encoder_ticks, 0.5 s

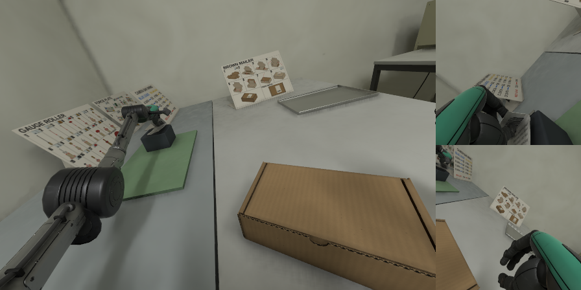R joints 92 55 -30 130 67 -76 32, 572 -115 903, 36 22 -91, 78 46 42, 11, tips 15 34 124, 23 60 125, 6 60 126, -10 40 66, -21 39 59. L joints 109 38 -12 26 10 -36 -4, 816 675 834, 38 43 -82, -77 -34 -53, 0, tips 15 -42 122, 17 -53 124, 6 -44 66, -10 -40 59, -21 -40 53. Torso joints 19. Base. Head 29 2. Camera 306 44 1033, 74 49 -46, 43 -87 -24
3097,2672,1701,3525,2805,1183,2413,11,15,34,124,23,60,125,6,60,126,-10,40,66,-21,39,59,3287,2481,1912,2339,2166,1636,2004,0,15,-42,122,17,-53,124,6,-44,66,-10,-40,59,-21,-40,53,19,0,0,2048,2380,2076

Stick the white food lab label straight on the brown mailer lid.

3097,2672,1701,3525,2805,1183,2413,10,15,34,124,24,60,126,6,60,126,-10,40,66,-21,39,59,3282,2483,1917,2349,2162,1628,2026,0,16,-48,120,18,-47,122,6,-45,63,-11,-43,57,-21,-42,51,19,0,0,2048,2379,2076
